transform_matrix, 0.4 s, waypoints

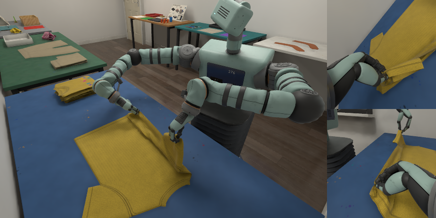R 462 -305 51, -63 14 -76, 27 96 -6, 0, tips 12 39 102, 18 46 104, 4 47 105. L 550 11 114, -9 2 -100, -97 21 9, 0, tips 14 -36 103, 19 -47 105, 4 -44 103. Base. Camera 959 270 582, -64 -51 -57, -62 78 0
right matrix: -0.722 0.275 -0.634 0.462 0.246 0.960 0.136 -0.305 0.646 -0.058 -0.761 0.051; gripper: 0.000; thumb: 0.012 0.039 0.102; index: 0.018 0.046 0.104; middle: 0.004 0.047 0.105
left matrix: -0.209 -0.974 -0.087 0.550 -0.978 0.208 0.020 0.011 -0.001 0.089 -0.996 0.114; gripper: 0.000; thumb: 0.014 -0.036 0.103; index: 0.019 -0.047 0.105; middle: 0.004 -0.044 0.103
base: 0.000 0.000 0.000

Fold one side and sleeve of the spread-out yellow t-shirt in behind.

right matrix: -0.711 0.273 -0.648 0.472 0.240 0.960 0.141 -0.307 0.661 -0.055 -0.749 0.049; thumb: 0.016 0.060 0.090; index: 0.016 0.030 0.096; middle: 0.004 0.038 0.100
left matrix: -0.209 -0.973 -0.103 0.570 -0.978 0.208 0.023 0.007 -0.001 0.105 -0.994 0.109; thumb: 0.016 -0.060 0.090; index: 0.016 -0.028 0.096; middle: 0.004 -0.038 0.100
